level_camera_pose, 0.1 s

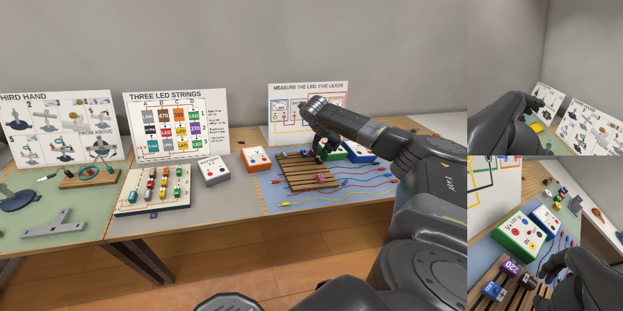R 377 467 532, 1 100 -9, 99 1 16, 25, tips 15 27 124, 23 67 125, 6 67 125, -10 40 66, -21 39 60. L -510 120 130, -13 60 79, 93 35 -11, 96, tips 15 12 123, 21 -106 124, 4 -106 125, -13 -107 122, -28 -104 102. Base. Head -25 40. Camera 561, 2 69 73, 100 -3 0
R594617383501600491599501516025t500500500i500500500m500500500r500500500l500500500 L373530282487560579593535489096t500500500i500500500m500500500r500500500l500500500 B500500500 E500500

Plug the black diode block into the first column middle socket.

R599619385501600491599500515025r500500499l500500499 E501500
